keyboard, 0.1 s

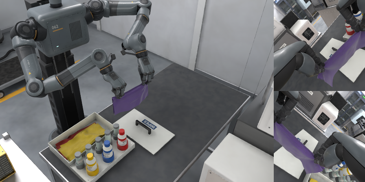R -88 823 987, 1 100 -1, 76 -2 -65, 0, tips 17 36 124, 23 47 124, 6 46 124, -14 42 56. L 38 823 1093, 0 100 -1, -47 1 88, 0, tips 16 -37 124, 24 -48 124, 6 -46 124, -14 -43 56. Base. Camera 1039, 0 63 78, 100 0 0

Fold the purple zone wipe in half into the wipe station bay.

-
